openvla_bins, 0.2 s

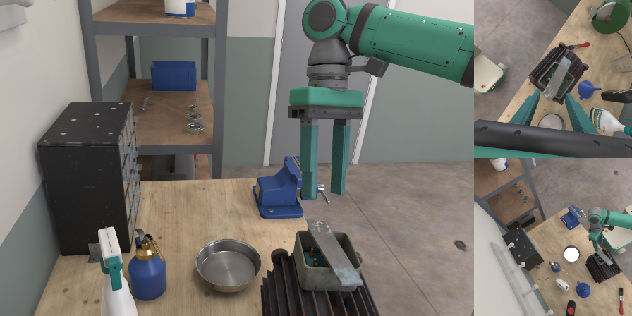R 147 52 605, -1 100 10, -83 4 -55, 59. Camera 626, 5 -89 -46

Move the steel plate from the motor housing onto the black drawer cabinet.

129 138 118 116 154 123 117
